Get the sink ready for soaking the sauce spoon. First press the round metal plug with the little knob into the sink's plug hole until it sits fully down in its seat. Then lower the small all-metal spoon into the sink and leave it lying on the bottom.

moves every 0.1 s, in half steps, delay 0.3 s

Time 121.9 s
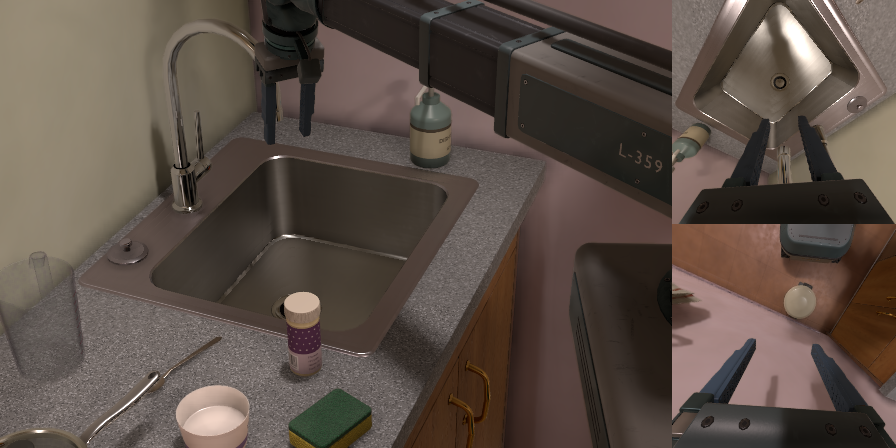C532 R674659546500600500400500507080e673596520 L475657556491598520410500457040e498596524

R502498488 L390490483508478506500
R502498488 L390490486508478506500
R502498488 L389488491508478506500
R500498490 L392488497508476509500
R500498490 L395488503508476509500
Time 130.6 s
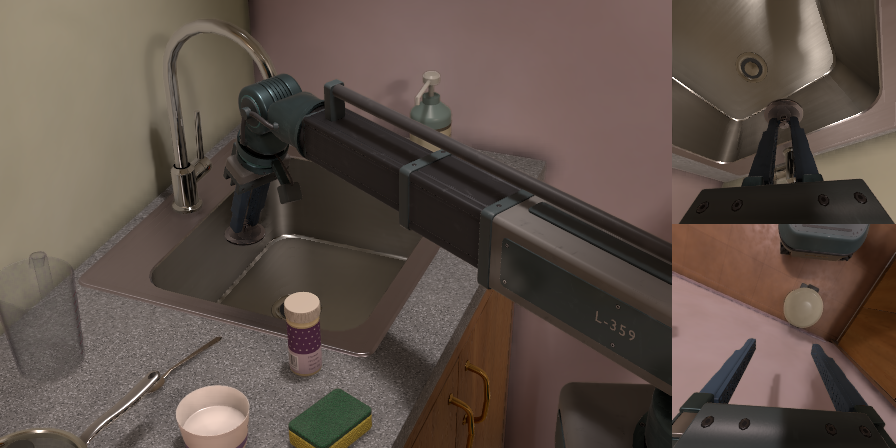C532 R674699541500600500400500507080e673637515 L462695561476592531421500438017e493637521

L522496515501504498500
L509496505
hold
hold
hold
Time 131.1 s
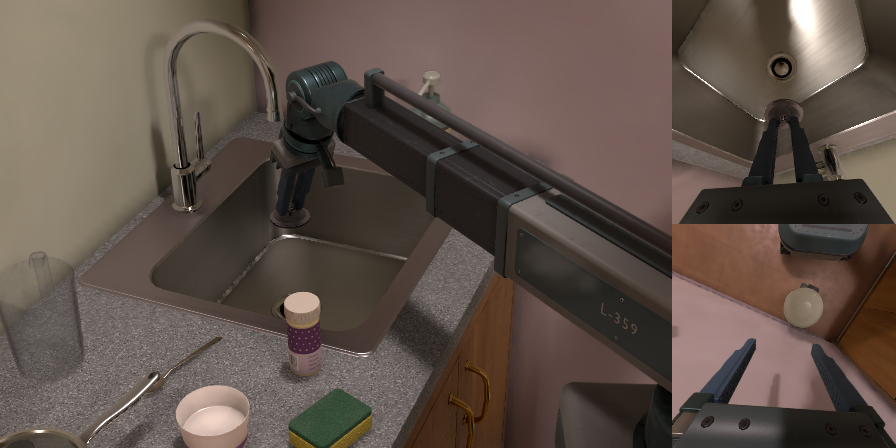C532 R674700541500600500400500507080e673637515 L476695571478592533417500444017e503637529

hold
R500500497 L500498497
R500508497e499512502 L500508497e502512501
R500522497e499524502 L501520498e502524501
R501536498e500536503 L501534498e502536501
R501548498e500544503 L501546498e500544503
R501556498e500546503 L500554497e497546507
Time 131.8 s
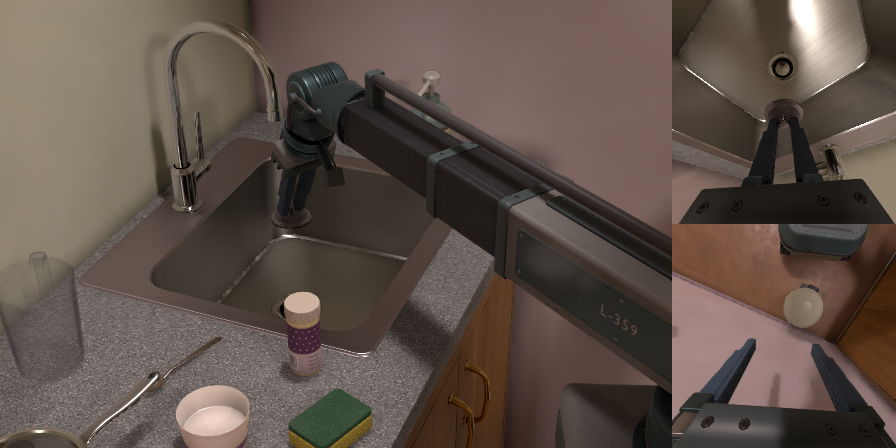C532 R674700541500600500400500507080e673637515 L476695571479592533417500445017e503637529

R501556498e500546503 L500554497e498546506
R501556498e500546503 L501552498e499546504
R501558498e499546502 L501554498503500503500e500546503
R501556498e499546502 L501552498e502546501
R500558497e499546502 L503552497e500546500
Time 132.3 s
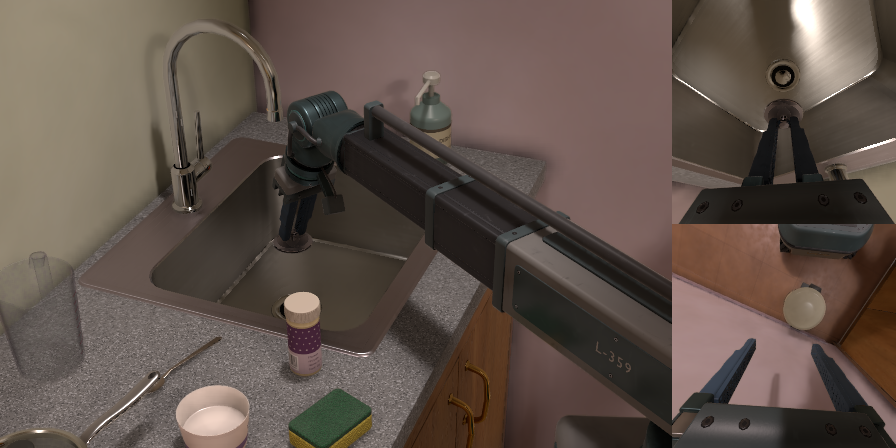C532 R674712541500600500400500507080e673649515 L476707571479593532417500445017e503649530

R500554497e499546502 L503550497e501546498
R501558498e499546502 L501552498e499546502
R501556498e500546503 L498550499e499546502
R501556498e500546503 L500552497e499546502
R501554498e499546502 L500550497e500546500
